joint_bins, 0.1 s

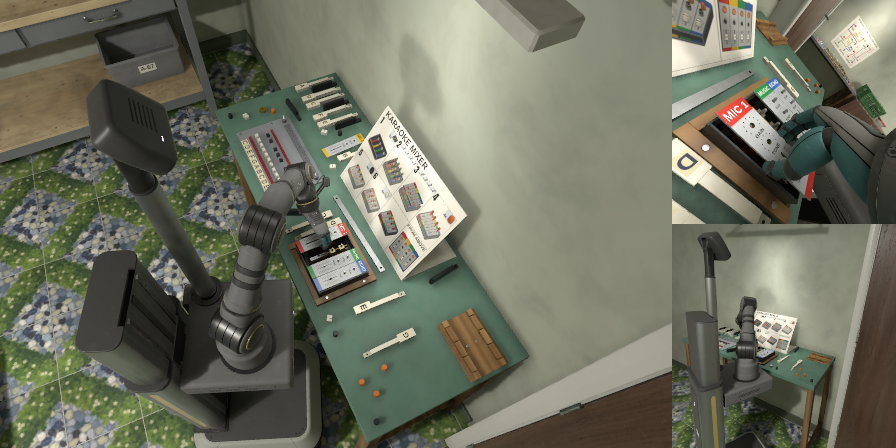R joints -56 30 16 99 -31 84 151, 265 303 64, 0 1 -100, 39 -92 -1, 36, tips 13 14 105, 20 63 105, 6 63 105. Torso joints 502. Base. Camera 260 -355 1247, 4 51 -86, 100 -5 1

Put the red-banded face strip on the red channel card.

128 129 128 128 128 127 128 68 128 128 128 128 128 128 128 128 128 128 128 128 128
